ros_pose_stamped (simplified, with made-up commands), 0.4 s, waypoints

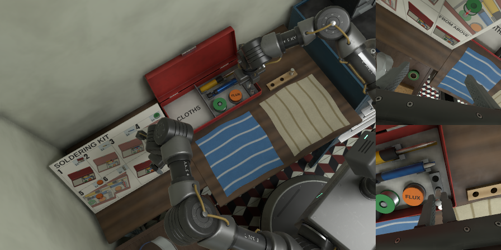R 584 -151 72, 0 0 -100, -32 -95 0, 13. L 568 280 224, 0 0 -100, 0 -100 0, 110. Base. Camera 205 370 1428, 31 -16 -94, -74 -66 -13
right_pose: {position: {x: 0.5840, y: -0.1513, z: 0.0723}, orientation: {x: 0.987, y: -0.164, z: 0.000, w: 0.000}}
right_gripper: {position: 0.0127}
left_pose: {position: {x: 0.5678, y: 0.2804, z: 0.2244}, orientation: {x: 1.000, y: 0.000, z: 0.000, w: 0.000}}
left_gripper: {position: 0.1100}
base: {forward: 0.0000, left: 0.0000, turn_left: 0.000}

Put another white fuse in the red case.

right_pose: {position: {x: 0.5842, y: -0.1512, z: 0.0702}, orientation: {x: 0.987, y: -0.163, z: 0.000, w: 0.000}}
right_gripper: {position: 0.0078}
